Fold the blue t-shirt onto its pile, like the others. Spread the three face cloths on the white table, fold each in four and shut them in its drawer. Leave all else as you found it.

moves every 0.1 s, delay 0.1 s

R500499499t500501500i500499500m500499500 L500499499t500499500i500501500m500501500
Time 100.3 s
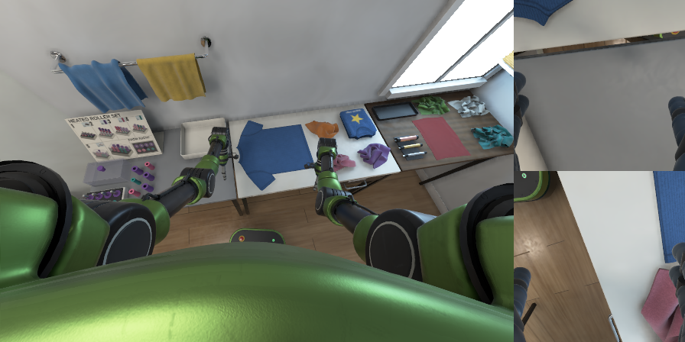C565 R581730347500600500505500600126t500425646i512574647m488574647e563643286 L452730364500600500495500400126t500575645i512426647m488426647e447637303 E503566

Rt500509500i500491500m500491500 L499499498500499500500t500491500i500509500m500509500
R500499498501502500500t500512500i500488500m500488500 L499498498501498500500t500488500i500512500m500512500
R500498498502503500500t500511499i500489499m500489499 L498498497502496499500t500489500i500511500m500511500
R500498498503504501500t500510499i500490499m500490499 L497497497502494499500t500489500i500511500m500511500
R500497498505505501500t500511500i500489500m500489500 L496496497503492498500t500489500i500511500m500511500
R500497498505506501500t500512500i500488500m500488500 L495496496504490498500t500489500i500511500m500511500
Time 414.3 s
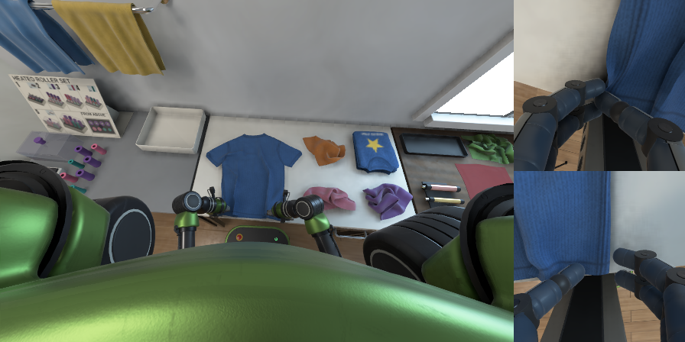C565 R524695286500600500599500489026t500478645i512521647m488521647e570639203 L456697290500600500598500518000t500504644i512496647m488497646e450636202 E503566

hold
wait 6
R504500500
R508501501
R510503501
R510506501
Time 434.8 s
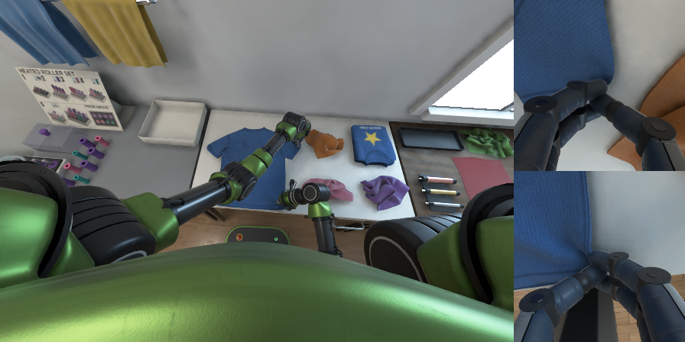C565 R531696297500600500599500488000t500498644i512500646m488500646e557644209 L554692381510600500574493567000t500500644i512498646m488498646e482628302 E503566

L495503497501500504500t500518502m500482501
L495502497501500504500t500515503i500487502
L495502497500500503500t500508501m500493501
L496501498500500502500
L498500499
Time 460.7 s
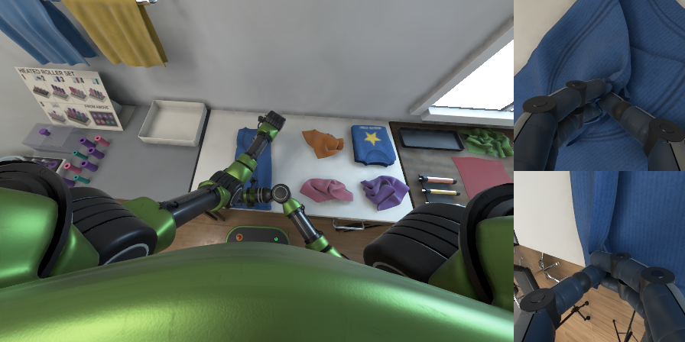C565 R475694302441581503581559496000t500498645i512500645m488507647e566649226 L498693383447585503566540563000t500507645i512497646m488496647e471636297 E503566

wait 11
Ri500485492 Li500518490
Rt500515490i500492495m500486493 Lt500482490i500511493m500514492
Rt500498497i500506499m500500497 Lt500498497i500496498m500498497
Rt500484501i500517502m500511500 Lt500511500i500487500m500487499
Rt500482502i500516502m500513501 Lt500515501i500484501m500485500
Rt500484502i500513502m500512501 Lt500515502i500485501m500486501
Rt500493501m500505501 Lt500506501i500493501m500493501
Rt500499500i500503500m500501500 Lt500501500i500498500m500498500
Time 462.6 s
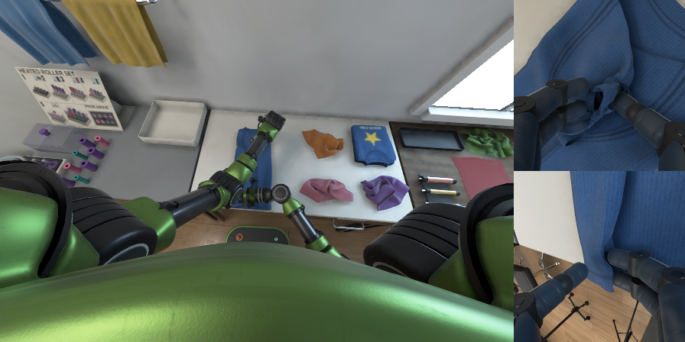C565 R475694302441581503581559496021t500479646i512517646m488519647e566649226 L498693383447585503566540563023t500521646i512481646m488480646e471636297 E503566

Lm500501500
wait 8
L499500500
hold
hold
L499499499
hold
hold
R499498500 L501498499
R499497500 L502497499
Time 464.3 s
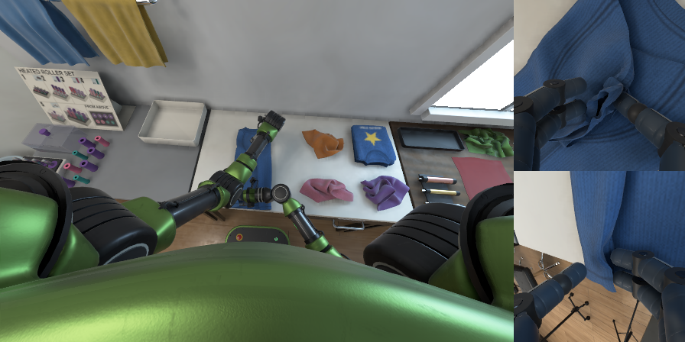C565 R475694302441581503581559496023t500479646i512519646m488519647e566649226 L498693384447585503566540563023t500521646i512480646m488481647e471636297 E503566

R500495499500500499500 L503495499500499499500
R501494499 L504493499
R502493499 L504491499500500499500
R502491499500500499500 L504490499500500499500
R504489499500500498500 L504489499500500498500
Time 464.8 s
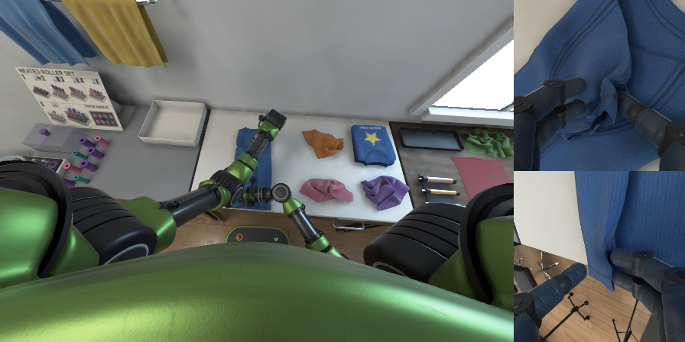C565 R475692302442581503581558496023t500479646i512519646m488519647e566649226 L499691383447585502566539564023t500521646i512480646m488481647e471636297 E503566

R506488499 L503488499500500498500
R508487499499501497500 L501487499500501497500
R510487500499502496500 L498486499500502495500
R515486504499502494500 L494486498499503492500
R520485509498503492500 L489485498498505490500
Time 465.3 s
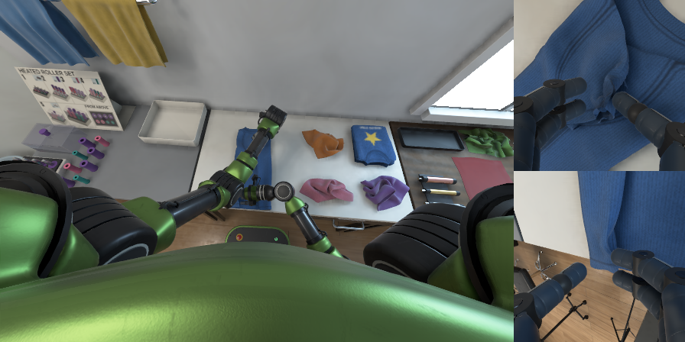C565 R478687302445583503583555495022t500479646i512519646m488519647e566648225 L500686383451587503569536563023t500521646i512480646m488481647e470636297 E503566

R527485516498504490500 L484485498497506488500
R532485522498504490500 L479485498497506487500
R536485528498504490500 L475486498497506487500
R538485532498504490500 L472487498497506487500
R537488534498504489500 L472489498497506488500
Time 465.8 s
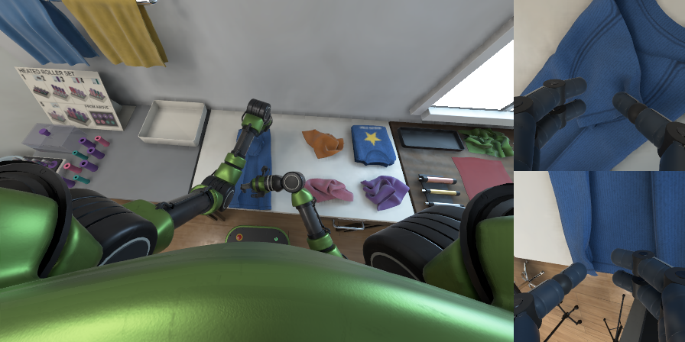C565 R491680310456590503589544489022t500480646i512519646m488519647e561649226 L494679383468595503579525555023t500521646i512480646m488481647e462640294 E503566

R535490536498504490500 L472491498497506488500
R530492536498504490500 L475493499497506488500
R524495536498504490500 L478496500498505489500
R519497536498505491500 L481497500498505492500
R516498537498505492500 L483499500499504495500
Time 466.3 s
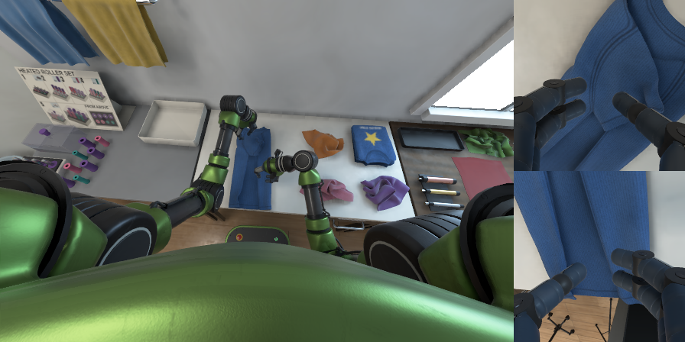C565 R507676326471596502594529482022t500480646i512519646m488519647e555652240 L482676383487599501588511547023t500521646i512480646m488481647e454642293 E503566

R515499538499506493500 L484499500499503497500
R514499540499506493500 L484499500500503498500
R513499542500506493500 L485499501500503498500
R512499543500506493500 L485499501500503498500
R511499545499506493500 L486500502499504497500
